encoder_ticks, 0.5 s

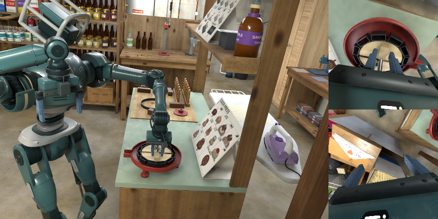R joints 133 54 -100 108 -58 106 -109, 373 -239 409, 0 0 -100, 26 97 0, 110. L joints 88 27 -104 81 -90 88 -1, 499 169 106, -11 18 -98, -81 -58 -1, 32. Torso joints 440. Base. Camera 1043 -725 798, -47 79 -41, 83 54 9
3556,2659,908,3275,1384,3249,810,110,3055,2359,870,2969,1025,3048,2040,32,440,0,0,2048

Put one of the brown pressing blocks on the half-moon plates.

3557,2658,909,3275,1385,3249,812,110,3090,2323,896,2826,1071,3119,2021,62,440,0,0,2048
